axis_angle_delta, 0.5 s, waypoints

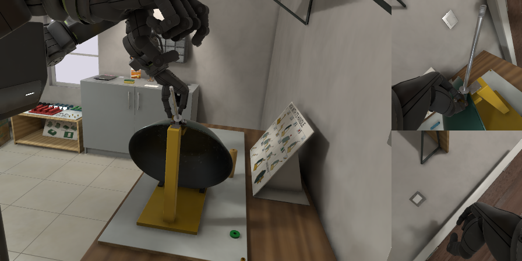R 601 -282 508, 64 0 -77, 77 0 64, 10, tips 14 23 90, 14 56 92, 5 36 62, -9 34 55, -18 33 50. L 509 98 318, 0 0 -100, -100 -6 0, 1, tips 12 -29 105, 13 -48 106, 6 -36 57, -8 -34 51, -18 -34 46. Base. Camera 661 -631 538, -12 94 -33, 99 15 8

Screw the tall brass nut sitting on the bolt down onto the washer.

right position: 0.0 0.0 0.0; rotation: -0.77 0.27 -0.58 0.1; thumb: 0.0 0.0 0.0; index: 0.0 0.0 0.0; middle: 0.0 0.0 -0.1; ring: 0.0 0.0 0.0; little: 0.0 0.0 -0.1
left position: 0.0 0.1 -0.1; rotation: 0.00 -0.01 -1.00 11.7; gripper: 0.0; thumb: 0.1 -0.6 -0.2; index: 0.1 0.7 -0.2; middle: 0.0 0.0 0.0; ring: 0.0 0.0 0.0; little: 0.0 0.0 0.0
base: 0.0 0.0 0.0
